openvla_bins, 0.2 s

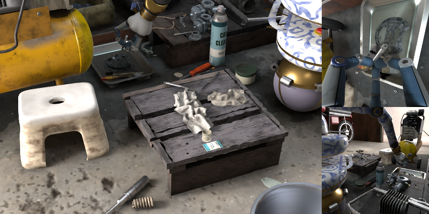R -130 -217 1716, -54 64 55, 83 49 26, 4, tips 0 -14 132, 5 5 132, -7 5 131. Camera 949, 0 -81 -59

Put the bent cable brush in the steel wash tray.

119 130 160 128 127 142 0 128 128 128 128 128 128 128 128 128
